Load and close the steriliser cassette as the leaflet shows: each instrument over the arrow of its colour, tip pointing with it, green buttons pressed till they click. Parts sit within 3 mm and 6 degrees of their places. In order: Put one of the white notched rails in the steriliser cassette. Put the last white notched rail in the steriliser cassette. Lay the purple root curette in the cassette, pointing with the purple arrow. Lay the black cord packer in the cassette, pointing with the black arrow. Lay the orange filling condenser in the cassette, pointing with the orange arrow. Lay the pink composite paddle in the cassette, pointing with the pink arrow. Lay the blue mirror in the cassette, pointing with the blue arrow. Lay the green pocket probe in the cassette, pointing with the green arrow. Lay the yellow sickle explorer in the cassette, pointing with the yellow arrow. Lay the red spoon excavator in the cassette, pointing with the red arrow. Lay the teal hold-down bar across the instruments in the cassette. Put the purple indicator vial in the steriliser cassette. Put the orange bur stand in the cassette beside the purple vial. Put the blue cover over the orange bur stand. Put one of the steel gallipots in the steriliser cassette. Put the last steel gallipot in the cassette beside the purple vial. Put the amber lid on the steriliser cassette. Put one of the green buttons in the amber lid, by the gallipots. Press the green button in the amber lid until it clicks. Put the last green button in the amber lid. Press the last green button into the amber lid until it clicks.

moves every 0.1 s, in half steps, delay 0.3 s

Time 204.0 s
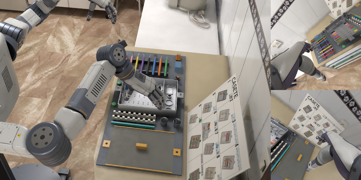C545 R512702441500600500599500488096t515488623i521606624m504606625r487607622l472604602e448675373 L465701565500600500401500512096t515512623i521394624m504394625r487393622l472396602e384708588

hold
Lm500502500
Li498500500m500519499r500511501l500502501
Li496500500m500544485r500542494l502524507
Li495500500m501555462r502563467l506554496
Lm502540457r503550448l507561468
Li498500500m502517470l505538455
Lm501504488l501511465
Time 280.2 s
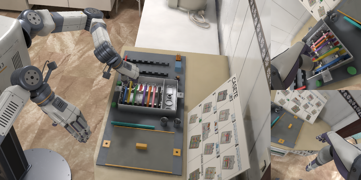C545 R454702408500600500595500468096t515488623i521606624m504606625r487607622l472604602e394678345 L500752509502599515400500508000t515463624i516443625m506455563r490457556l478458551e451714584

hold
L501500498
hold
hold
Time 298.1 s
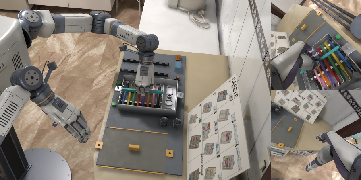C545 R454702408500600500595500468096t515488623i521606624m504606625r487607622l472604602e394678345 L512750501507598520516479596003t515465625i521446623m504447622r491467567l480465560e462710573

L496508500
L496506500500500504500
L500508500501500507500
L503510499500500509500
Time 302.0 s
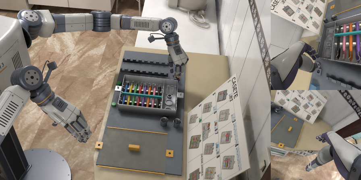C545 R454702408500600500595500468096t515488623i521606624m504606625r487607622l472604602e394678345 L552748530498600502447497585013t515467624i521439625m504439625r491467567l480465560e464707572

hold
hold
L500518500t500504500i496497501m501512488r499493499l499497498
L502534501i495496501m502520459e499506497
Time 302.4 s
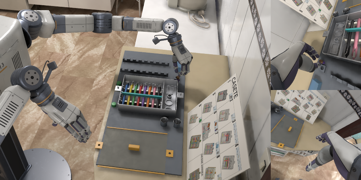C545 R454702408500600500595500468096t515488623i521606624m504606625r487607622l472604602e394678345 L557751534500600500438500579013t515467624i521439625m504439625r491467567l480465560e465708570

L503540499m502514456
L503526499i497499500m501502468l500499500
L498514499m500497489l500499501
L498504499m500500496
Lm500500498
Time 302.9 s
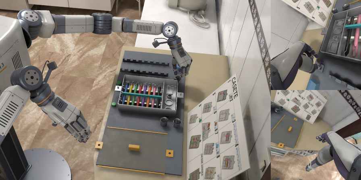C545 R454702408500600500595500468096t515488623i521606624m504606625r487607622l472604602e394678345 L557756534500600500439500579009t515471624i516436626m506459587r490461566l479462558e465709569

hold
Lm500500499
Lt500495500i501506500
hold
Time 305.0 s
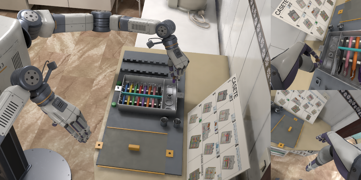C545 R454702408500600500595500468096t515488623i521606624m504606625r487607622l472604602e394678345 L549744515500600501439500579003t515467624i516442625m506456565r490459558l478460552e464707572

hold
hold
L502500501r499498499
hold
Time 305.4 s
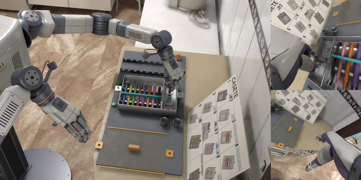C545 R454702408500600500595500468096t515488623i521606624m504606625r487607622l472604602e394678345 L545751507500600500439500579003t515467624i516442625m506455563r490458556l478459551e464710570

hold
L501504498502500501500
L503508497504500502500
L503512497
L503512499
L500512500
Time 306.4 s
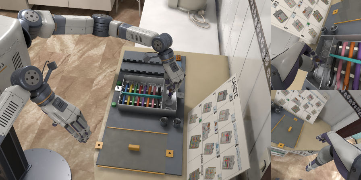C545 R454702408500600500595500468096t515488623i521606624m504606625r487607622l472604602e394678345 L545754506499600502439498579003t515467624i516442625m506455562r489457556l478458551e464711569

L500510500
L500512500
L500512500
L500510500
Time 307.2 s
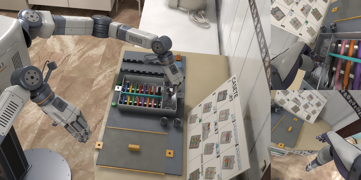C545 R454702408500600500595500468096t515488623i521606624m504606625r487607622l472604602e394678345 L545757506499600502439498579003t516467624i516442625m506455562r489457556l478458551e464713569

Lt500499500i500501500
Lt500502500i500498500
Lt500504500i499496500
Lt500504500i499496500
Lm500500501
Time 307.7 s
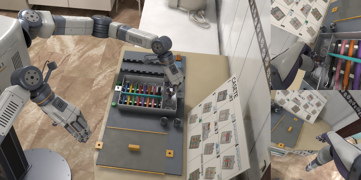C545 R454702408500600500595500468096t515488623i521606624m504606625r487607622l472604602e394678345 L545757506499600502439498579004t516467625i516441626m506455562r489457556l478458551e464713569

Lt500501500i500498500m500500502r500501502l500501501
Lm500502507r500502506l501502505
Li500499500m500501505r500502504l501501504
Lm500501507r500502506l501501506
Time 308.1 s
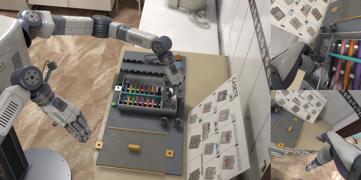C545 R454702408500600500595500468096t515488623i521606624m504606625r487607622l472604602e394678345 L545757506499600502439498579010t515471625i516437626m506455562r489457556l478458551e464713569

Lm500500505r500501505
Li499500500m500500505r500501505l501501503
Lr500500502
Lr500500501l500500501
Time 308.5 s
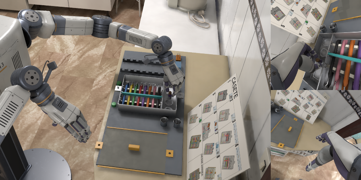C545 R454702408500600500595500468096t515488623i521606624m504606625r487607622l472604602e394678345 L545757506499600502439498579010t515471625i516435626m506456569r490459561l478460556e464713569

hold
L500498500
L501478507500498500500
L504454521500494500500
L513450554500484500500
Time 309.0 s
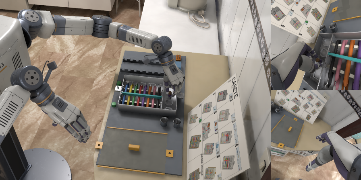C545 R454702408500600500595500468096t515488623i521606624m504606625r487607622l472604602e394678345 L545757506499600502439498579011t515471625i515435626m507456574r490460566l478461559e464713569

L519466585500474500500
L525484606500466500500
L527494611498464499500
L526498613498464499500e476484539
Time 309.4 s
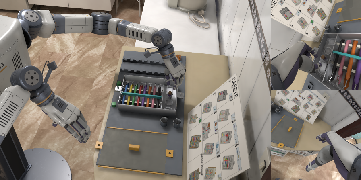C545 R454702408500600500595500468096t515488623i521606624m504606625r487607622l472604602e394678345 L547750513499600502433498574011t515471625i515435626m507456574r490460566l478461560e463710571

L526500613501466498500e480480535
L525498610501466498500
L526498613500464500500
L526498613498464499500
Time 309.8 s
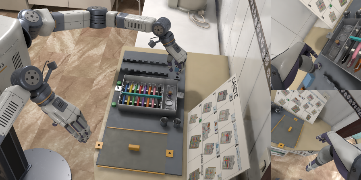C545 R454702408500600500595500468096t515488623i521606624m504606625r487607622l472604602e394678345 L552748535499600500417499556011t515471625i515435626m507456574r490460566l478461560e458707579

L525502610501466498500
L524510603501468498500
L522518593501470498500
L517522574500474500500
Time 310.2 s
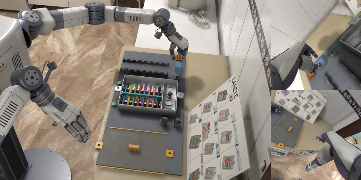C545 R454702408500600500595500468096t515488623i521606624m504606625r487607622l472604602e394678345 L557748558500600500406500534011t515471625i515435626m507456574r490460566l478461560e456704584

L512526551500482500500
L507516527501490498500
L502508510
hold
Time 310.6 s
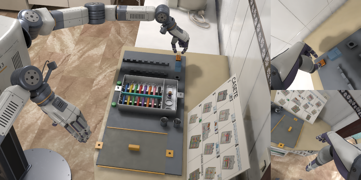C545 R454702408500600500595500468096t515488623i521606624m504606625r487607622l472604602e394678345 L561751575500600500401500515011t515471625i515435626m507456574r490460566l478461560e456704584

hold
hold
L500516500
L498532499
L499536497
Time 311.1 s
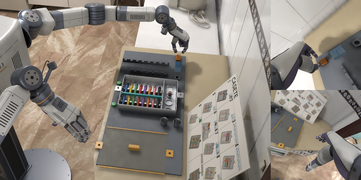C545 R454702408500600500595500468096t515488623i521606624m504606625r487607622l472604602e394678345 L562753577501600500401501512011t515471625i515435626m507456574r490460566l478461560e456705583

L498526499
L500514500
hold
hold
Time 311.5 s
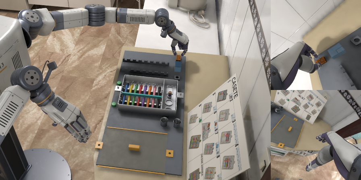C545 R454702408500600500595500468096t515488623i521606624m504606625r487607622l472604602e394678345 L561758577501600500401500513011t515471625i515435626m507456574r490460566l478461560e456707583

hold
Lt500494500i501506500
hold
Lt500494500i501507500
Lt500495500i501507500
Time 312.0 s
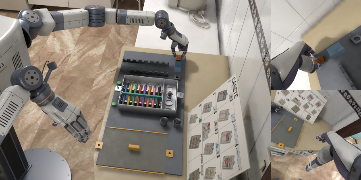C545 R454702408500600500595500468096t515488623i521606624m504606625r487607622l472604602e394678345 L561759577501600500401501512011t515471625i515435626m507456574r490460566l478461560e456707583

Lt500497499i501504499
Lt500493498i501507497m500500499r500500499l501500499
Lt501489496i502511495m500500497r500500497l501500497
Lt501487496i502512496
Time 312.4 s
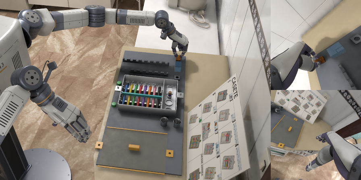C545 R454702408500600500595500468096t515488623i521606624m504606625r487607622l472604602e394678345 L561759577501600500401501513003t515466625i516441627m506456574r490460566l478461560e456707583

L500482500i502512496m500500497r500500497l501500497
L500454500m500500497r500500497l501500498
L497428488m500500497l500500498
L490416465m500500497r500500497l500500498e494468517
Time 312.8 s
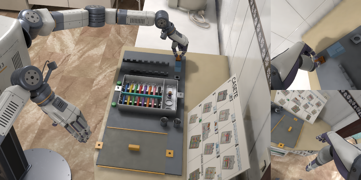C545 R454702408500600500595500468096t515488623i521606624m504606625r487607622l472604602e394678345 L561759577501600500401501513001t515465624i517442626m507456571r490460563l479461557e456707583

L482426433e492470518
L476454408t502488496m500500497r500499497l500499498
L472482393
L472492387m500500497r500499498l500499498
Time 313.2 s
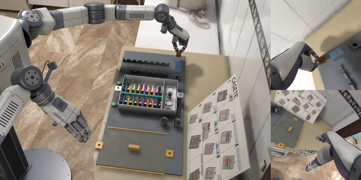C545 R454702408500600500595500468096t515488623i521606624m504606625r487607622l472604602e394678345 L561748574501600500401501513001t515465625i517442626m507456568r490460560l479461555e455703585

L472494387
L472494387
L470498388m500499499r500499499l500499499
L471506388
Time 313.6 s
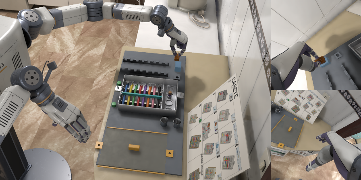C545 R454702408500600500595500468096t515488623i521606624m504606625r487607622l472604602e394678345 L556741554501600500401501512001t515465624i517442626m507456565r490459557l478460552e454702586

L474526398
L481552417r500498499
L484564438e511524476
L489558460
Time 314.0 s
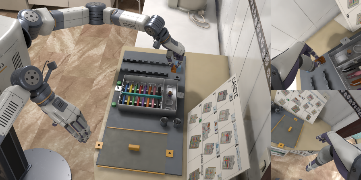C545 R454702408500600500595500468096t515488623i521606624m504606625r487607622l472604602e395678345 L550741531501600500401501512001t516465624i517442626m507455563r490459556l478459551e457704582

L495540478
hold
L499504497
hold
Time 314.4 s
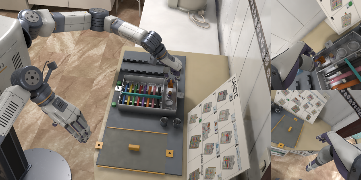C545 R454702408500600500595500468096t515488623i521606624m504606625r487607622l472604602e395678345 L546751518501600500401501512001t516465624i517442626m507455563r490457556l478458551e460709577

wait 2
L500504500501496498500
L500510500502490495500
L500514500
L500512500
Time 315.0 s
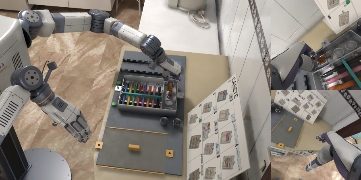C545 R454702408500600500595500468096t515488623i521606624m504606625r487607622l472604602e394678345 L546754517501600500401501513001t516465624i517442626m507455563r490457555l478458551e460710576

L500510500
L500508500
L500506500t503488497
L500504500
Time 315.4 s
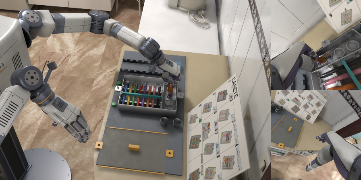C545 R454702408500600500595500468096t515488623i521606624m504606625r487607622l472604602e394678345 L546756517503600501400503508001t516465624i517442626m507455563r490457555l478458551e460711576

L498506499
L500506500
L500506500
hold
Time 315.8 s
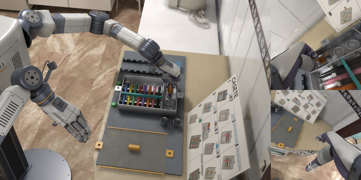C545 R454702408500600500595500468096t515488623i521606624m504606625r487607622l472604602e394678345 L546757517503600501400503508002t516465625i517442626m507455563r490457555l478458551e459712576

hold
Lt502489496i501511496
Lt501495499i500505499
Lt500501500i500499500
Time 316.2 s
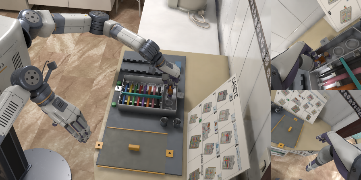C545 R454702408500600500595500468096t515488623i521606624m504606625r487607622l472604602e394678345 L546758517503600501400503508002t516465625i517442626m507455563r490457555l478458551e459712576

Lt500503500i500498500
Lt500504500i500496500
hold
Li500498500m500500501r500501501l500500501
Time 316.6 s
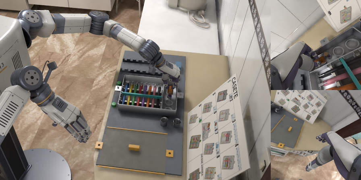C545 R454702408500600500595500468096t515488623i521606624m504606625r487607622l472604602e394678345 L546758517503600501400503508003t516466625i516440626m507455563r490457555l478458551e459712576

Lm500500502r500501502
hold
Lt500502500l500501501
Li499498500m500501501r500500501
Li499497500
hold
Lt500503500
L500492500t499512500i499488500m500500502r500500502l501500502
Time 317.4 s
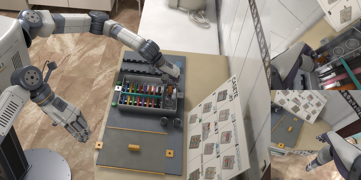C545 R454702408500600500595500468096t515488623i521606624m504606625r487607622l472604602e394678345 L546758517503600501400503508006t516468624i516439625m507456566r490458558l478459552e459712576

L502466501t499518500i499481499m500502504r500502503l501500503
L505442513t498520500i498479499m500502504r500502504l501501503
L514436542t499517500m499500506r500502504l500500503
L523446572499502502500t499504500i499496501l500500502
L530464595t500495500i500505501r500500502l500500502
L534482605499504502500t500493500i501507501r500500502e484472530
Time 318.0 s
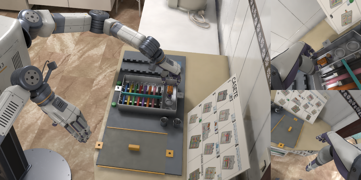C545 R454702408500600500595500468096t515488623i521606624m504606625r487607622l472604602e394678345 L546752518503600501400503508026t515482624i515424624m507458569r490460561l478460555e460710576

L535494608499504502500t500495500m500500501l500500501e485482524
L534502605499504502500r500500502l500500501e488490517
L528522594499502502500l501501502e491496511
L526534578499502502500i500501500
